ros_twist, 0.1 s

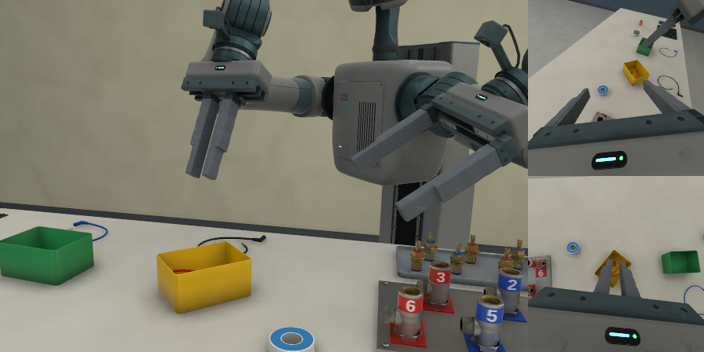R 636 320 193, 38 28 -88, 58 -81 -1, 18. L 460 508 197, 76 -31 -57, -24 -95 21, 128. Camera 832 947 318, -42 -89 -20, -91 42 1

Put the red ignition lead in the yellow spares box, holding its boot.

right_twist: {linear: {x: 0.000, y: 0.000, z: 0.000}, angular: {x: 0.00, y: 0.00, z: 0.00}}
right_gripper: {position: 0.018}
left_twist: {linear: {x: 0.000, y: 0.000, z: 0.000}, angular: {x: 0.00, y: 0.00, z: 0.00}}
left_gripper: {position: 0.128}
